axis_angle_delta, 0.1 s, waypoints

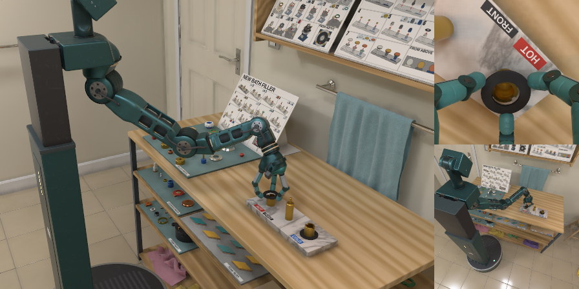R 515 -403 69, 0 0 -100, -23 97 0, 53, tips 0 -35 152, 30 17 152, -30 17 152. Base. Camera -353 -1487 899, 46 78 -42, 86 -51 1

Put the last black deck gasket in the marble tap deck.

position: 0.0 0.0 -0.2; rotation: 0.06 0.00 1.00 0.6; gripper: 3.9; thumb: 0.0 0.3 -0.1; index: -0.2 -0.1 0.0; middle: 0.2 -0.1 0.0
base: 0.0 0.0 0.1
